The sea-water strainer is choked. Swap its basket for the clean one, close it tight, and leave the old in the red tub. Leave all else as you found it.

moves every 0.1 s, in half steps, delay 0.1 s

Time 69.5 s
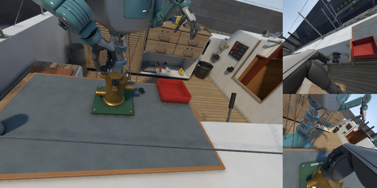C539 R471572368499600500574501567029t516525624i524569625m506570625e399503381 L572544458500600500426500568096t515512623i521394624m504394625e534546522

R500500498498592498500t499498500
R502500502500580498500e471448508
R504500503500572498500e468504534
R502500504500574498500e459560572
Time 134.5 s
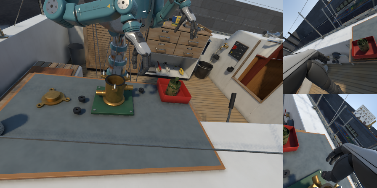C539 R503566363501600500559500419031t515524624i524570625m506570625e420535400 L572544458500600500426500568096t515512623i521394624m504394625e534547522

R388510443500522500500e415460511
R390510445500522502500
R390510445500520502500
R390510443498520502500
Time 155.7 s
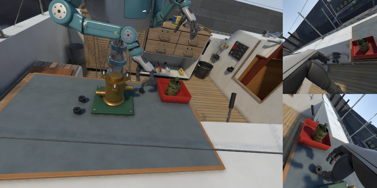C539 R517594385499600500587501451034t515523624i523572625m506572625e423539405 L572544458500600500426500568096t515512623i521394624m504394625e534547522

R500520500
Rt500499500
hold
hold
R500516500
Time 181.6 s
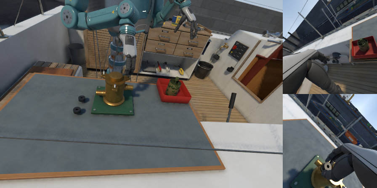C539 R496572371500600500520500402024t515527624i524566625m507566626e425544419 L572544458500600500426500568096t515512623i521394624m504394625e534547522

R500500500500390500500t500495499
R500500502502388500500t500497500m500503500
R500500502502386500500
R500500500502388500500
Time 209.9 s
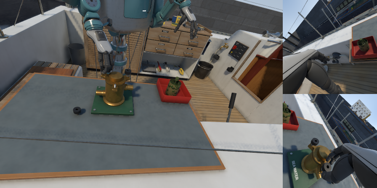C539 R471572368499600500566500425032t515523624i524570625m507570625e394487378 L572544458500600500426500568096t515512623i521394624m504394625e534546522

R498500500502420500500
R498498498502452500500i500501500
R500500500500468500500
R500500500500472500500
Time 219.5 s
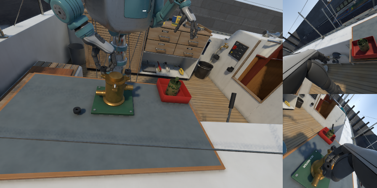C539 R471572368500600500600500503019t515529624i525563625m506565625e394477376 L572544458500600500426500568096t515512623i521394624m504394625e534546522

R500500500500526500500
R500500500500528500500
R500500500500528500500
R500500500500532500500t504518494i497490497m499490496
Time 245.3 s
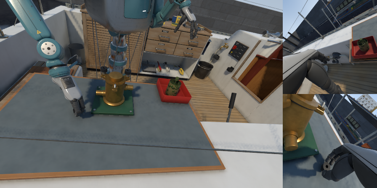C539 R451605336500600500566500424024t515528624i524565625m506568625e396503383 L572544458500600500426500568096t515512623i521394624m504394625e534546522

Rt500498500i500501500m500496500
R500502500t501505499i499498500m500499500
Rt502514496i499494498m499497498
Rt502516496i499493498m500496498
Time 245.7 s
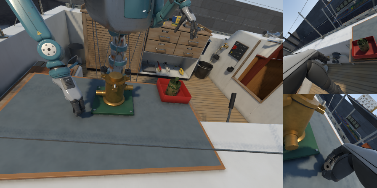C539 R451605336500600500566500424022t515528624i524565626m506565625e396503383 L572544458500600500426500568096t515512623i521394624m504394625e534546522

Rt501514496i499493498
Ri499492498m500495498
hold
Re497506506
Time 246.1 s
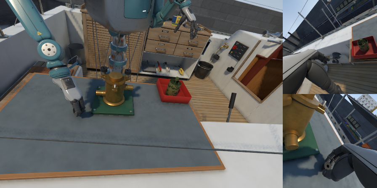C539 R451605336500600500566500424020t515530624i524564625m506565625e396503383 L572544458500600500426500568096t515512623i521394624m504394625e534546522

Re494514515
Re492518519
Rt502514496i498491497m500494498e491522523
Rt502515496e491524525
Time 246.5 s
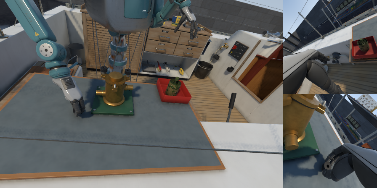C539 R451605336500600500566500424020t515530624i524564625m506565625e395506385 L572544458500600500426500568096t515512623i521394624m504394625e534546522

Re493526527
Re494530533
Re497536539
Re501542542
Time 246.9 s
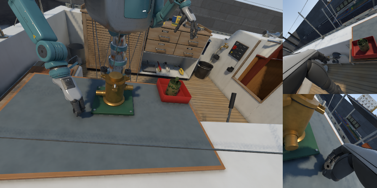C539 R451605336500600500565500424019t515530624i524564625m506565625e394511391 L572544458500600500426500568096t515512623i521394624m504394625e534546522

Re506546546
Re512552551
Re516546544
hold
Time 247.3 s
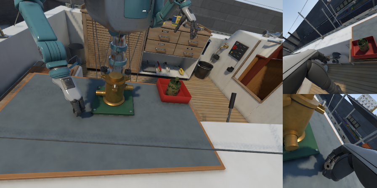C539 R451605336500600500565500424019t515530624i524564625m506565625e395521401 L572544458500600500426500568096t515512623i521394624m504394625e534546522

hold
hold
hold
R502478500500488500500
R502450502500472500500
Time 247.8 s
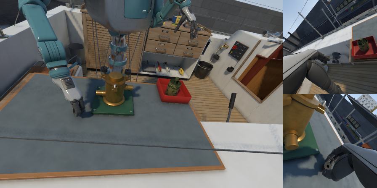C539 R451605336500600500566500424019t515530624i524564625m506565625e396524404 L572544458500600500426500568096t515512623i521394624m504394625e534546522

R508424503500448500500t502517495i498491497m499493498e465422446
R519408506502428502500t503519494i498489497m499492497e477418442
R533406510502414500500e497438446
R546412514502408500500
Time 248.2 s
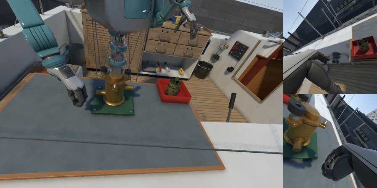C539 R453591337499600500587501452019t515530624i524564625m506564625e390509394 L572544458500600500426500568096t515512623i521394624m504394625e534547522

R548428516502404498500
R546446514502404498500
R550458514502404500500
R557460517500404500500
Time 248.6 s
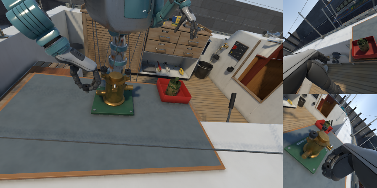C539 R462575340500600500598500519019t515530624i524564625m506564625e397506384 L572544458500600500426500568096t515512623i521394624m504394625e534546522

R563462520500406500500
R567466522500406500500
R565468520500414502500
R559472519500426502500
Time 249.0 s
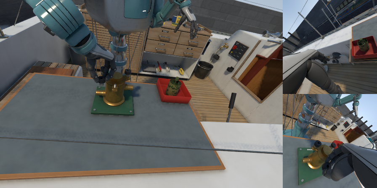C539 R475568344500600500563500578019t515530624i524564625m506564625e417510374 L572544458500600500426500568096t515512623i521394624m504394625e534546522

R544484515502446500500
R527498509502468500500
R512504502500486500500
hold
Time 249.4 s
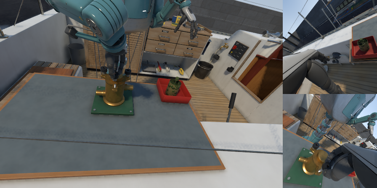C539 R485564348500600501525499597019t515530624i524564625m506564625e433511370 L572544458500600500426500568096t515512623i521394624m504394625e534546522

hold
R500500502500500500500
R500504500t501519494
R500508500
R500512500
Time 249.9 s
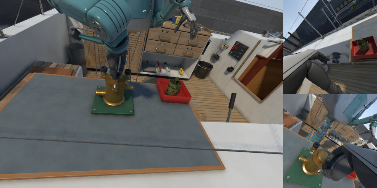C539 R486565348500600500523500597019t515530624i524564625m506564625e434511370 L572544458500600500426500568096t515512623i521394624m504394625e534546522

R500512500
R500512500
R500512500
R500512500
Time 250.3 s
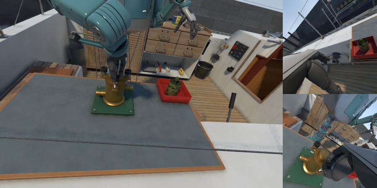C539 R486567348500600500523500597019t514530624i524564625m506564625e434511371 L572544458500600500426500568096t515512623i521394624m504394625e534546522

R500510500
R498510500
R498510500
R500510500
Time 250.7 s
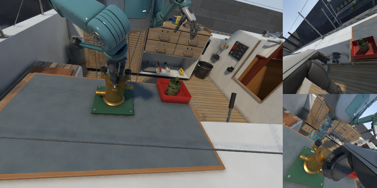C539 R486570348500600500523500597019t514530624i524564625m506564625e435512371 L572544458500600500426500568096t515512623i521394624m504394625e534546522

R500510500
R500508500
R500500500
hold
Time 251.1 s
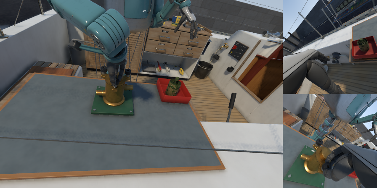C539 R485571348500600500523500597019t514530624i524564625m506564624e435513371 L572544458500600500426500568096t515512623i521394624m504394625e534546522

hold
hold
hold
Rt504519494i498489496
R500500500500506500500
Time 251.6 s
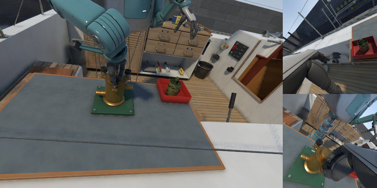C539 R485571348500600500523500597019t514530624i524564625m506564624e435513371 L572544458500600500426500568096t515512623i521394624m504394625e534546522

R500500500500542500500
R500502500498582500500
R500502500498600500500
R500502500500604500500
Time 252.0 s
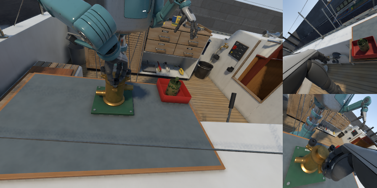C539 R485571348499600499559501581019t514530624i524564625m506564624e427514373 L572544458500600500426500568096t515512623i521394624m504394625e534546522

R500502500500604498500
R500502498500604498500
R500502498500602498500
R500500500500600498500e447510545
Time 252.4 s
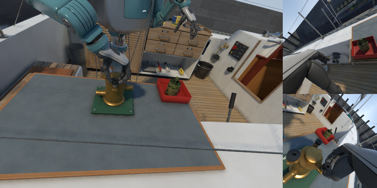C539 R485571348499600500599501517019t515530624i524564625m506564624e408514381 L572544458500600500426500568096t515512623i521394624m504394625e534546522

R500500500498598498500e471538558
R502502500500598500500
R502500498500602500500e523574570
R500500498498604500500t502519494m501494498
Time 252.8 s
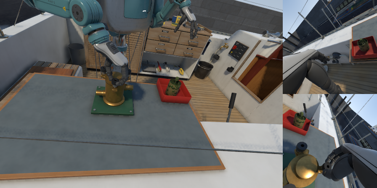C539 R486571348499600501585501448019t514530624i524564625m506564624e401520392 L572544458500600500426500568096t515512623i521394624m504394625e534546522

R500500498498606500500
R500500496498606500500
R500500496498604500500
R500498498498602500500t502516495i498490497m500494498
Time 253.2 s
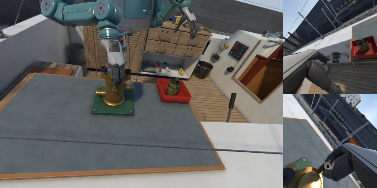C539 R486571348500600501524500403019t514530624i524564625m507564625e415537407 L572544458500600500426500568096t515512623i521394624m504394625e534546522

R500498498498572500500t501507498i499496499m500498499
R500498498500534502500t500499500i500501500m500501500
R500500498500498502500m500501500
R500502500500474500500t500499500i500502500m500502500
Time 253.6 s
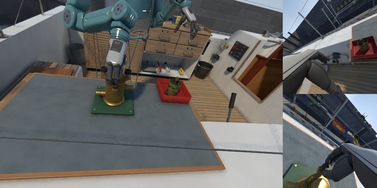C539 R486571348500600500482500402022t514527624i524565625m507565625e432543412 L572544458500600500426500568096t515512623i521394624m504394625e534546522

R500502500500440500500t500499500i500502500m500503500e427480483
R500502498500408500500t500496500i500505500m500505500
R498502498500390500500t500495500i500505500
R498500500500386500500t501496500
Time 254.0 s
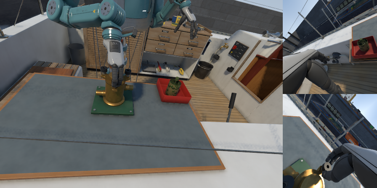C539 R486572347499600500532500405029t514524624i524568625m507569625e419539408 L572545458500600500426500568096t515512623i521394624m504394625e534546522

R500500502502386500500t501498500
R500500502502388500500t501500500
R500500500502392498500e476412420
R500498498502398498500
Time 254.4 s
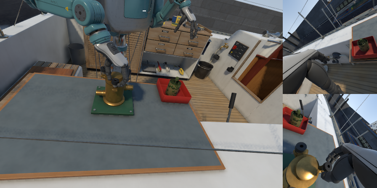C539 R485572348498600500591501459034t515522624i524571625m507571625e402520393 L572544458500600500426500568096t515512623i521394624m504394625e534546522

R500498496502400500500e531460442
R500498496502394500500
R500498498502390498500
R502498502502388498500
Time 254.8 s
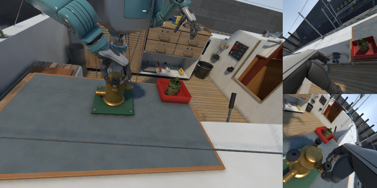C539 R485572347499600500594501534033t515522624i524571625m507571625e407512380 L572544458500600500426500568096t515512623i521394624m504394625e534546522

R500500502502388500500
R500500500500386502500
R500498498500408502500t500505500i500496500m500496500
R502498500500446502500
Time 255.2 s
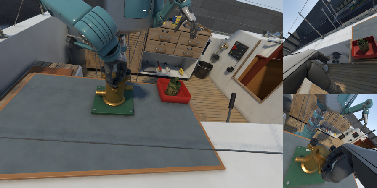C539 R486572348501600500540499592033t515522624i524571625m507571625e428513373 L572544458500600500426500568096t515512623i521394624m504394625e534546522

R500500500500476502500t500505500i500496500m500496500
Rt500504500i500496500m500496500
R500500500498498500500t500504500i500496500m500496500
Rt500503499i500499500m500499500
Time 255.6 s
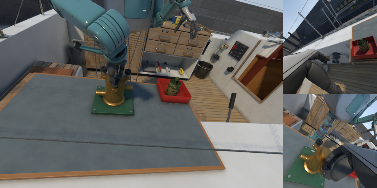C539 R486571348500600501523499597023t515528624i524566625m507566625e436512371 L572544458500600500426500568096t515512623i521394624m504394625e534546522

Rt501511497i499496499m499497499
Rt501518494i499493497m499493497
Rt502520493i499491497m499492496
Rt502520494i499490498m500491497
R500502502t502519494i498491498m500491497
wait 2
R500502502500508500500
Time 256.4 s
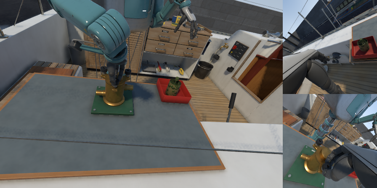C539 R486571348500600500523500597019t515530624i524564625m506564625e435512371 L572544458500600500426500568096t515512623i521394624m504394625e534546522

R500502502500542500500
R500502502500580500500
R500502502500600500500
R500504500500606500500
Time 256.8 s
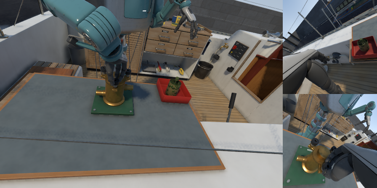C539 R486571348500600500551500586019t515530624i524564625m506564625e427513373 L572544458500600500426500568096t515512623i521394624m504394625e534546522

R500502500500606498500e401488532
R500502500500606498500
R500504500500606498500e426482533
R502502502500604498500e450520553
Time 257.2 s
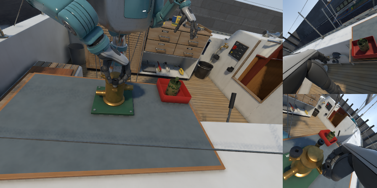C539 R485571348499600500596501526019t515530624i524564625m506564625e408511380 L572545458500600500426500568096t515512623i521394624m504394625e534547522

R502502502500602498500e474558570
R500502500500602498500e499574575
R500502500500602500500
R502502500498604500500
